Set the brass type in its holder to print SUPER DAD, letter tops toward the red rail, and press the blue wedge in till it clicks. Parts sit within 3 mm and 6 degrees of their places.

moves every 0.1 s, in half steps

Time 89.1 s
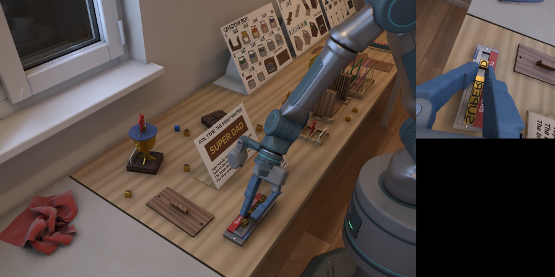C537 R527689412462579452419497559016e603558442

R502502503
R501504502
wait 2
R501504502500500500514
R501504502500500500512
hold
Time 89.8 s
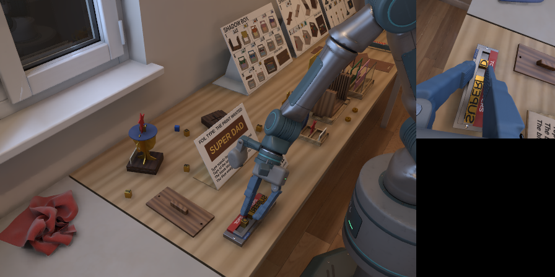C537 R527689413462578451419498559028e603558442

hold
hold
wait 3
R500488503
R496470505501498502500
R494446512506488508500
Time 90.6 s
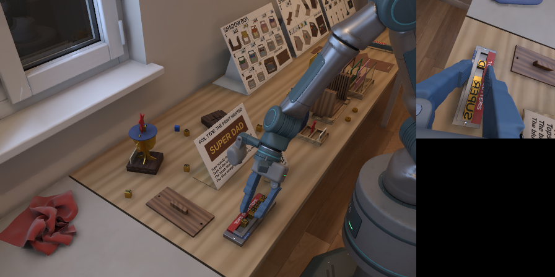C537 R527685413462579451419497558028e605557442

R495432524512474516500
R489424541520460525500
R481422558525450529500
R469418569527446531500
R459416573527446532500
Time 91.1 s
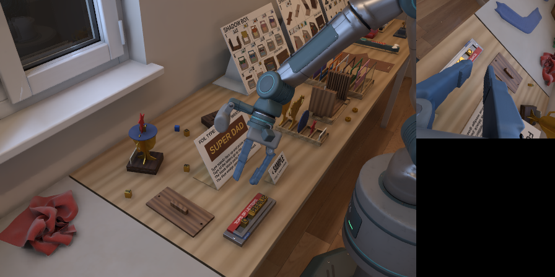C537 R522665427462579452407467519028e616553445

R456418574528446534500
R454424577528444534500
R458436579527444534500
R458446579525446535500
R462458580526446533500
